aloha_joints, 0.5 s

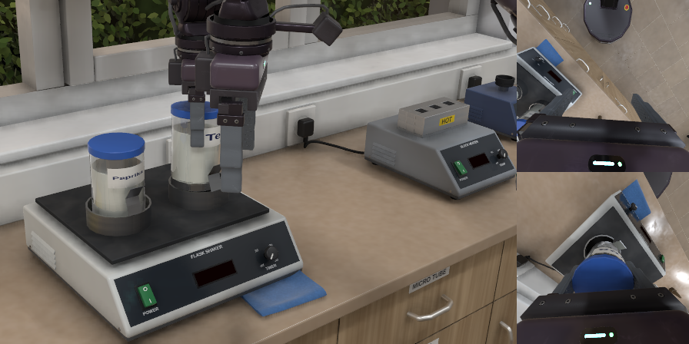R joints -51 142 21 77 -53 40 115, 560 -408 221, -1 6 -100, -16 99 6, 84. L joints 149 0 -132 100 -37 51 -167, 449 -18 340, -1 1 -100, 0 100 1, 110. Torso joints 876. Camera 361 758 662, 8 -91 -40, -99 -10 4
[2.597, -0.007, -2.311, 1.751, -0.649, 0.893, -2.919, 1.00, -0.892, 2.476, 0.373, 1.348, -0.921, 0.703, 2.003, 0.76, 0.876]

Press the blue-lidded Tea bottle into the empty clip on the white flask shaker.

[2.601, 0.000, -2.308, 1.764, -0.649, 0.886, -2.916, 1.00, -0.873, 2.491, 0.333, 1.374, -0.868, 0.706, 1.830, 0.67, 0.877]
